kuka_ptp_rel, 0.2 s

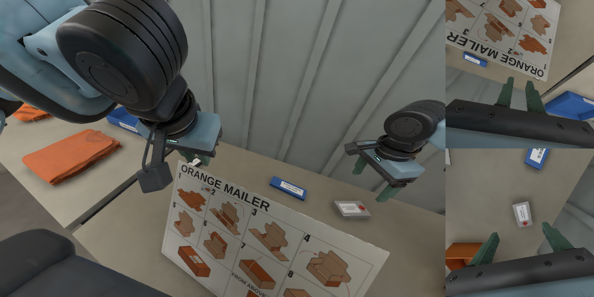R joints 128 44 -101 88 89 -92 117, 574 -310 176, 4 -16 -99, 96 28 0, 84. L joints 143 40 -82 131 98 -96 91, 397 136 320, 38 0 -93, 1 100 0, 24. Torso joints 399. Base. Camera 198 24 533, 73 22 -64, 28 -96 0

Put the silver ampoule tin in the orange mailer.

R: PTP_REL {A1 -4.88, A2 -1.17, A3 -1.59, A4 -3.04, A5 -2.63, A6 5.70, A7 -0.82}
L: PTP_REL {A1 0.17, A2 0.01, A3 0.13, A4 -0.02, A5 0.16, A6 -0.09, A7 0.00}
SET_torso({t1 -0.9})
